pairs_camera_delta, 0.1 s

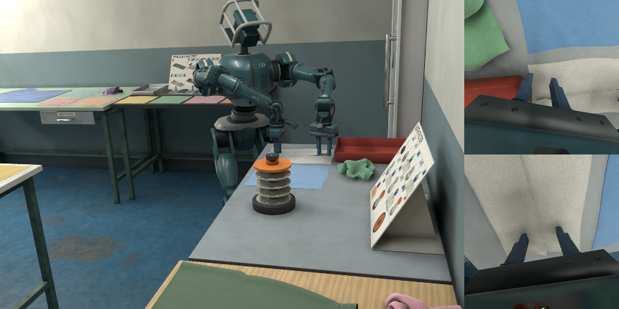R 206 -8 2230, 6 95 31, -26 31 -91, 56. L 391 -10 2103, 6 95 31, -82 -13 55, 34. Base. Camera 712, -6 -95 -31

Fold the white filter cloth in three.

R: position x=-16 y=+1 z=+1 rotation rx=+0.1 ry=+0.0 rz=+0.1 | L: position x=-3 y=+3 z=-5 rotation rx=-0.5 ry=-8.1 rz=-2.6 | base forward=+0 left=+0 turn_left=+0.0
